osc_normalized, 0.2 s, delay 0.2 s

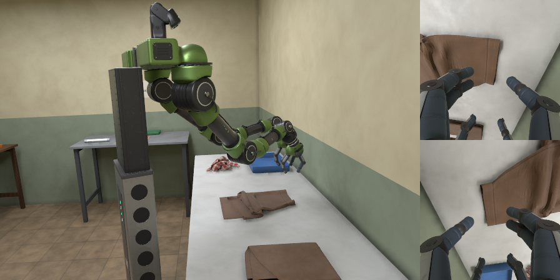R 706 24 197, -2 14 -99, -92 37 7, 52, tips 0 -35 146, 12 34 147, -12 33 147. L 751 144 197, -11 -9 -99, 92 -37 -7, 53, tips 0 36 146, 12 -34 147, -12 -34 147. Base. Camera -292 -1233 709, 38 90 -21, 92 -40 -4

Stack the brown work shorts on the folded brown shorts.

[0.001, -0.002, -0.117, 0.000, 0.000, 0.000, 0.17, 0.000, 0.000, 0.000, 0.000, 0.000, 0.000, 0.000, 0.000, 0.000, 0.001, 0.004, -0.119, 0.000, 0.000, 0.000, 0.16, 0.000, 0.000, 0.000, 0.000, 0.000, 0.000, 0.000, 0.000, 0.000, 0.000, 0.000, 0.000]
